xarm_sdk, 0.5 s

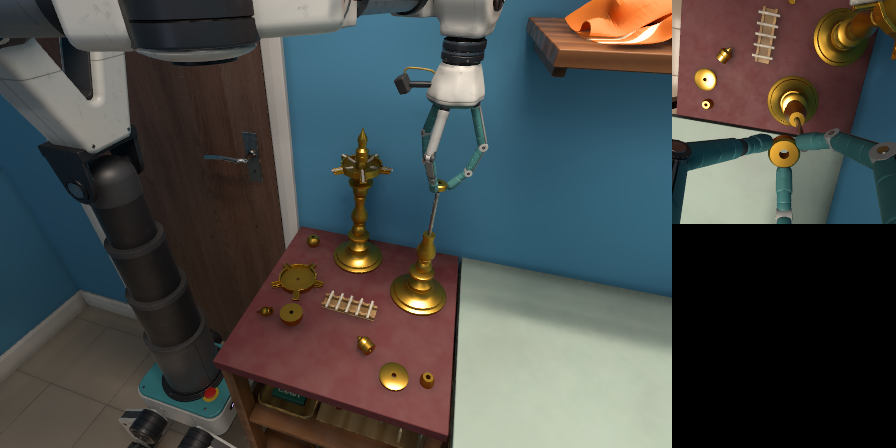R 630 133 318, 1 -1 -100, 35 94 0, 24, tips 0 -18 198, 16 9 199, -16 10 199. Camera 619 -445 638, -24 76 -60, 95 30 -1
arm.set_servo_cartesian([629.8, 133.1, 318.3, -179.9, 0.7, 159.6])
arm.set_gripper_position(117)
arm.move_thumb(0.0, -18.2, 198.4)
arm.move_index(15.7, 9.4, 198.9)
arm.move_middle(-16.3, 9.5, 199.0)

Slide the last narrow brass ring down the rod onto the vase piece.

arm.set_servo_cartesian([630.1, 154.9, 320.2, -180.2, 0.2, 159.6])
arm.set_gripper_position(45)
arm.move_thumb(0.0, -4.1, 194.2)
arm.move_index(-4.2, -2.5, 190.9)
arm.move_middle(2.7, -3.5, 191.0)
